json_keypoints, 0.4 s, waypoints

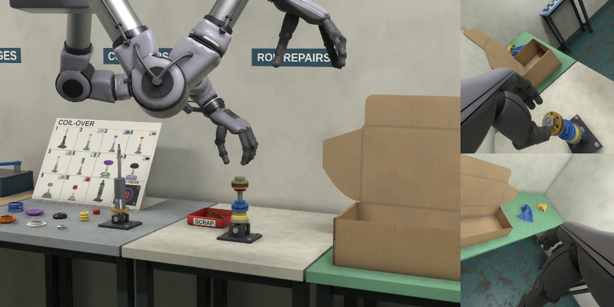R 480 -199 1263, 0 0 -100, 100 0 0, 96, tips 15 -12 123, 26 105 124, 5 106 125, -16 106 122, -40 102 103. L 403 330 996, 9 3 -100, -82 57 -6, 38, tips 16 -21 124, 23 -74 125, 5 -75 125, -13 -73 122, -33 -73 110. Base. Camera 182 -1601 1286, 11 98 -14, 99 -11 0
{"right": {"points": [479.6, -199.0, 1382.7, 421.6, -198.9, 1262.7, 537.6, -198.8, 1262.6], "thumb": [15.0, -12.0, 123.1], "index": [25.9, 105.4, 124.4], "middle": [5.0, 106.3, 125.3], "ring": [-16.1, 106.2, 121.7], "little": [-39.7, 102.0, 103.2]}, "left": {"points": [392.5, 327.0, 1115.2, 379.1, 346.7, 994.0, 426.9, 313.6, 997.3], "thumb": [15.6, -21.2, 123.8], "index": [22.9, -74.1, 124.8], "middle": [5.0, -74.7, 125.0], "ring": [-13.1, -72.8, 121.8], "little": [-33.4, -72.6, 109.6]}, "base": [0.0, 0.0, 0.000]}

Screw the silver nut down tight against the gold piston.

{"right": {"points": [479.4, -199.0, 1382.5, 421.4, -199.0, 1262.5, 537.4, -198.9, 1262.5]}, "left": {"points": [317.7, 305.5, 1150.7, 322.7, 334.7, 1029.3, 379.5, 296.0, 1042.5], "thumb": [15.3, -14.2, 124.4], "index": [23.1, -79.0, 125.0], "middle": [5.0, -79.5, 125.2], "ring": [-13.7, -79.5, 121.7], "little": [-35.1, -79.6, 109.6]}, "base": [-0.1, 0.2, 0.000]}
